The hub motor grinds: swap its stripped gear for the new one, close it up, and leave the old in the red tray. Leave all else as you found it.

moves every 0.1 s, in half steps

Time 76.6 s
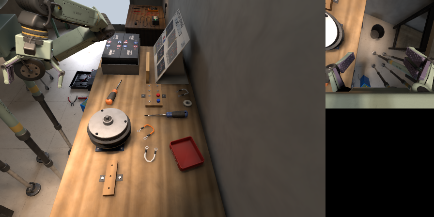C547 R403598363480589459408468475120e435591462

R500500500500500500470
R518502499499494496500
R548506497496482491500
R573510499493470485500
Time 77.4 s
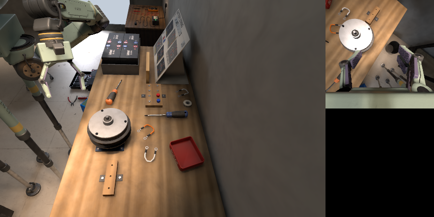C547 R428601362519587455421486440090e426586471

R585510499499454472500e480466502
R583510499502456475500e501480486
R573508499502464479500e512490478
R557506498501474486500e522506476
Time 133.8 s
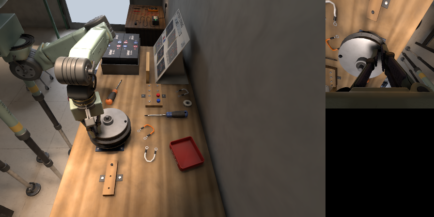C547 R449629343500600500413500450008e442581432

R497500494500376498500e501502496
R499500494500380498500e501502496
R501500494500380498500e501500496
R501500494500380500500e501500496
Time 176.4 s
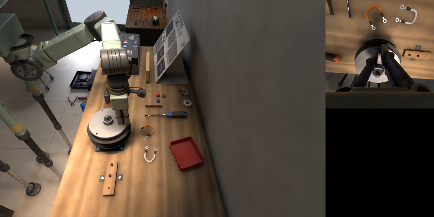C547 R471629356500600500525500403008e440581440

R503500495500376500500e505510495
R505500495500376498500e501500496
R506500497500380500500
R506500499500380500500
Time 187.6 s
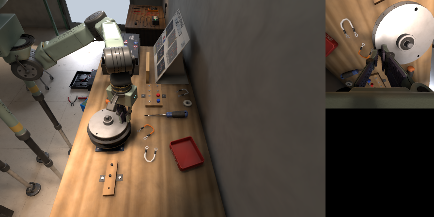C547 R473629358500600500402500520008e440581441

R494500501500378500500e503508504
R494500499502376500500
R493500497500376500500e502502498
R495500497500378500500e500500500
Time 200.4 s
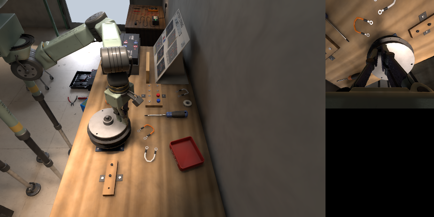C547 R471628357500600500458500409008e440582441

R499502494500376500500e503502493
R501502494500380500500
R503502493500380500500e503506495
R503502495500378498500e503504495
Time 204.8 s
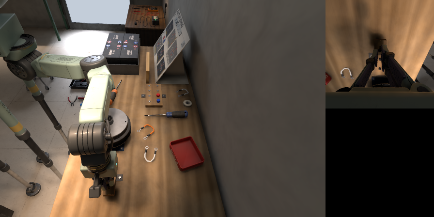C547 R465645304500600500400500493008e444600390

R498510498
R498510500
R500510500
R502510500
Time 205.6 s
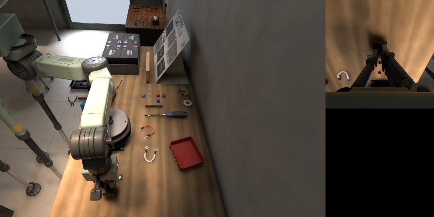C547 R465649304500600500400500493008e444603391

R500500500
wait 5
R500500500500500500540
R500500500500500500540
R500500500500500500540
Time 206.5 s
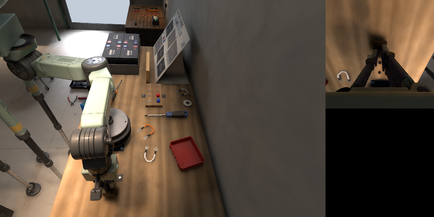C547 R465649304500600500400500493012e444603391

R500500500500500500540
R500500500500500500537
hold
hold
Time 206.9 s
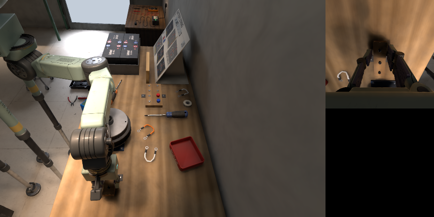C547 R465649304500600500400500493045e444603391

hold
hold
R500492500
R500480500
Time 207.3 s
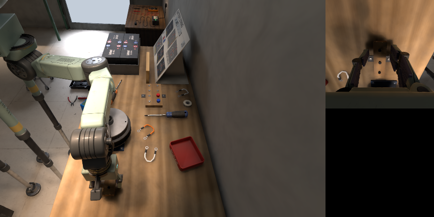C547 R465649304500600500400500493056e444602391

R497456507498496500500
R497428519494492499500
R495416540487482496500
R490424559481470495500
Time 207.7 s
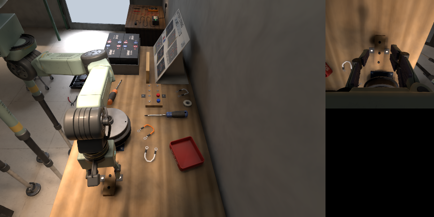C547 R464635308502600495401501486056e445596397

R491436573475460494500
R488442579470454493500
R486448584470452489500
R485456586471450485500e487492632
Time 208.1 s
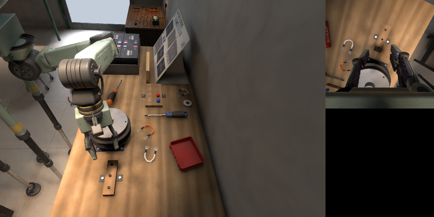C547 R462622325513596476411501455056e446591425

R484466590473450483500
R482478595474452480500
R483490597478456480500
R484500594482460481500
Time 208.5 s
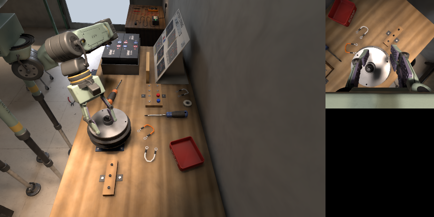C547 R458617345537587467432501427056e440590452

R487514575487470486500e467512575
R492526546492480491500
R498534521497490496500
R499534506
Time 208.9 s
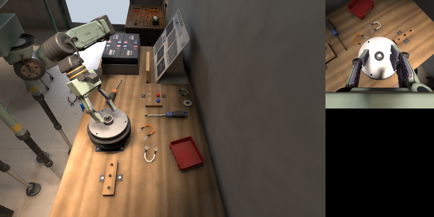C547 R456621356549581468445500416056e435593463

R500528500
R500520500500500500500
R500512500
R500504500
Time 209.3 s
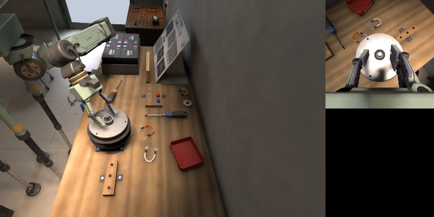C547 R456626356549581468445500416056e435594464

hold
hold
R500500500500500500460
R500500500500500500460
R500500500500500500460
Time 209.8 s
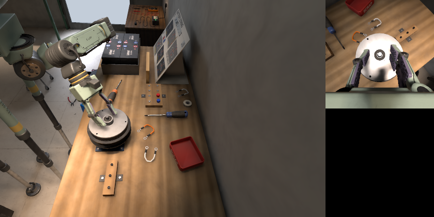C547 R456626356549581468445500416051e435594464

R500500500500500500460
R500500500500500500460
R500500500500500500462
hold
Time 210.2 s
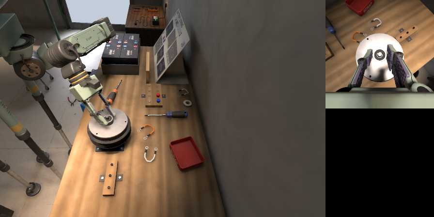C547 R456626356549581468445500416037e435594464

hold
hold
hold
R500494500
R500488500
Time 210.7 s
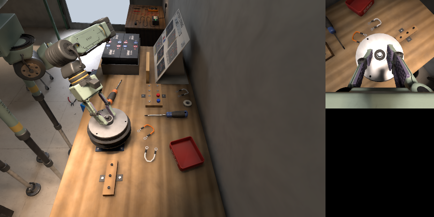C547 R456625356549581468445500416037e435594464

R500478500
R500468500
R500452500
R498446502
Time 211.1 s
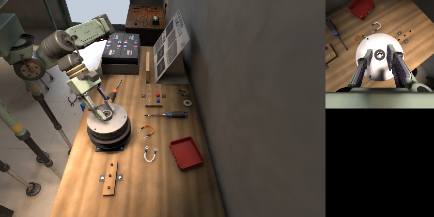C547 R456618356549581468445500416037e434591463

R501454506
R504466511
R505478519500498500500
R507484527500496500500
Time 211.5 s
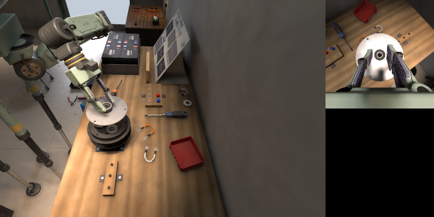C547 R457611359550581468446500416037e432588464

R513496549500494500500
R519506572500492500500
R524512591500490500500e463540566
R525516597500488500500
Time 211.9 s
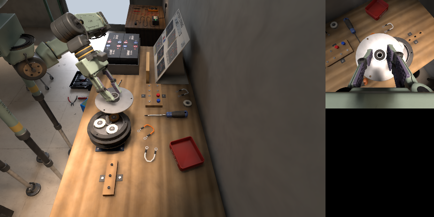C547 R461612375551581471451500413037e427594475

R527522595500486500500
R525528593502484500500
R520536576502486500500
R516546558500488500500
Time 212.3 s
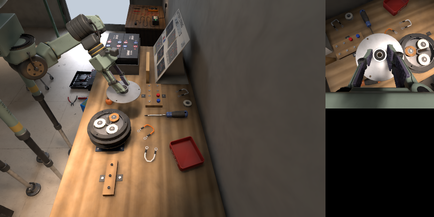C547 R467619393554581477461500408037e416603488

R511564537500490500500
R506582521500490500500
R502592510500490500500e493548507
R499594504500490500500
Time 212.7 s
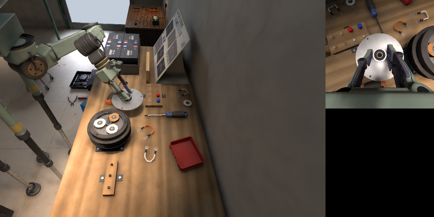C547 R468637397556581481468500405037e412612493

R498578500
R498554500
R498534502
R500520500
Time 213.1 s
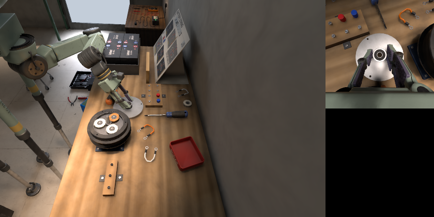C547 R468649398556581482469500405037e411620494

R500512500
R500508500
hold
R500500500
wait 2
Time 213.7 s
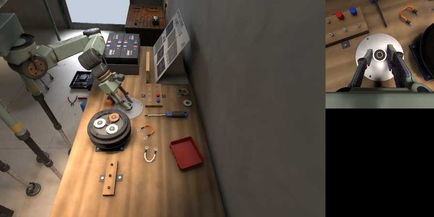C547 R468650398556581482469500405037e411621494

R500500500500500500510
R500500500500500500509
hold
hold
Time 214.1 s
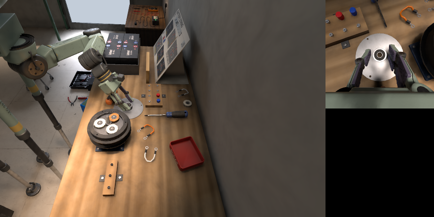C547 R468650398556581482469500405046e411621494

hold
hold
R500492500
R500478500
R499454496503492506500
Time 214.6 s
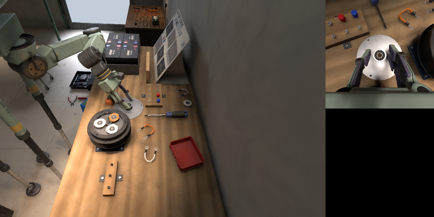C547 R468647398556581482470500405046e411620494

R500424488505480515500
R498416478505466528500
R499422472504454536500e563380420
R498436468503448538500e546380417
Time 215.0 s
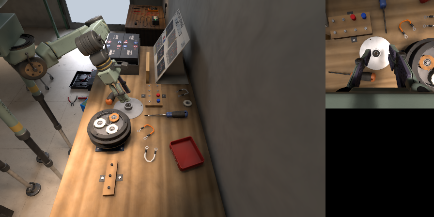C547 R468630393540592499497500400046e423600482

R496442464498442537500e538406418
R493450461495440531500
R492456457494438523500
R491464451495434515500
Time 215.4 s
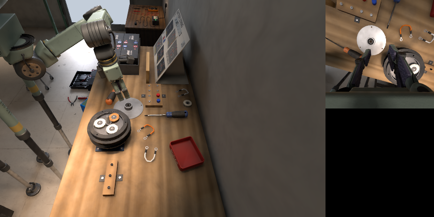C547 R466620384517598508541500409046e430583465

R488470443495432507500e519460434
R484476436496432503500e522472429
R481482430496432501500e520474427
R485490438498442500500
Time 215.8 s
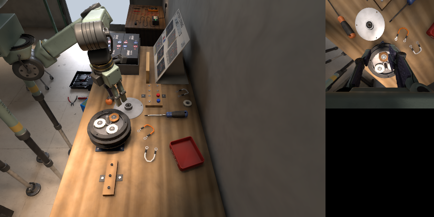C547 R463615370509599513580500440046e434576450

R487498451502458498500
R492514467511472494500
R494530477520476488500
R495540483530482485500
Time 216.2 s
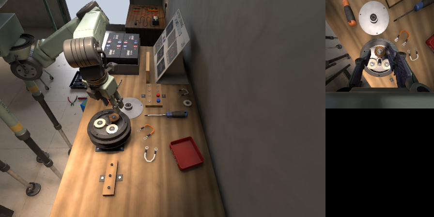C547 R461619363511596526591500459046e435571437

R496542491536492483500
R499538496532500486500
R500528498523502490500
R500518498513500494500
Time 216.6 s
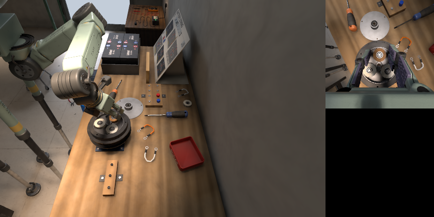C547 R460626362519587545592500460046e436569425

R500508498506500497500
hold
hold
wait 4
R498502500
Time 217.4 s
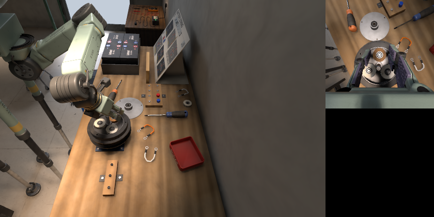C547 R460627362520586546592500460046e436569424

R498506498502500500500
R500510498
R500512498502500500500
R500512500
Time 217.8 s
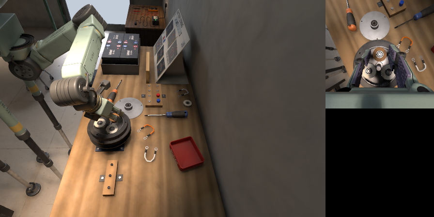C547 R460629362520586547592500460046e437570423

R500512500
R500512500
R500512500
R500508500
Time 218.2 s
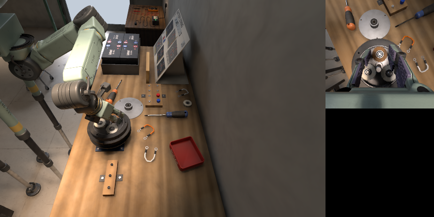C547 R460631362520586547592500460046e437571422

hold
R500500500
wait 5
R500500500500500500487
hold
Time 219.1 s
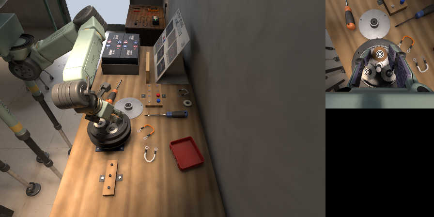C547 R460631362520586547592500460046e437571422

hold
hold
hold
hold
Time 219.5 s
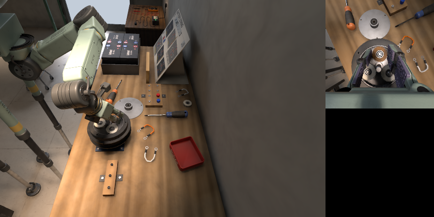C547 R460631362520586547592500460041e437571423

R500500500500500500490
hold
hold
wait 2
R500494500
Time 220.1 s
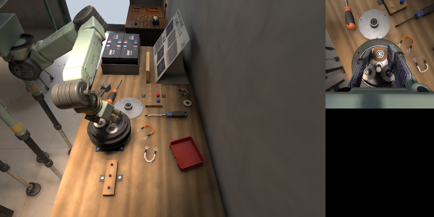C547 R460631362521586547592500460041e437571423

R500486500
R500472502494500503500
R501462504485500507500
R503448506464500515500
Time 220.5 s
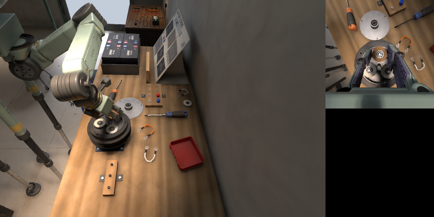C547 R460626362519588543592500460042e436569426

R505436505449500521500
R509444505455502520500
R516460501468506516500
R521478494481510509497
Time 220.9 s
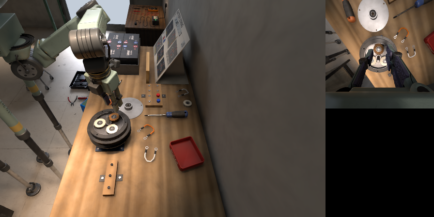C547 R462614363506599513591500458031e434571440

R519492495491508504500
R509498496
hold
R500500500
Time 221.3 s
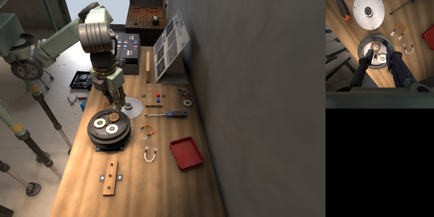C547 R465613362505600508589500455034e435573441

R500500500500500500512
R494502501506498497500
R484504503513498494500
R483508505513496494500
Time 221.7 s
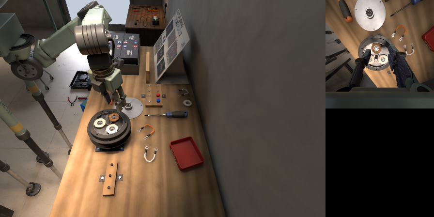C547 R463614363507599513590500456046e435571440

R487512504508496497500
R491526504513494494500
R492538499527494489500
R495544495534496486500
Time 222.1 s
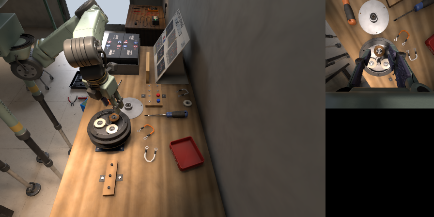C547 R461619363511596525591500459046e434569435

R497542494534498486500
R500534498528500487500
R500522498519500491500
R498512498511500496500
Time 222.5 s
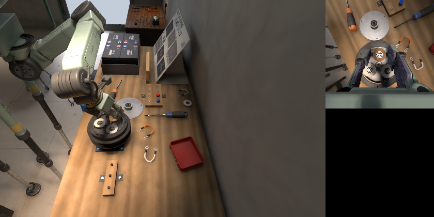C547 R460626362520587544592500460046e435568424

hold
hold
hold
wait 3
R500502500
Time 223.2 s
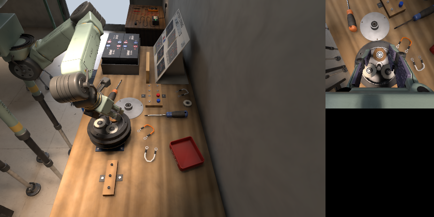C547 R460627362520586546592500460046e435568423

R500506500502500498500
R500510500
R500512498
R500512498
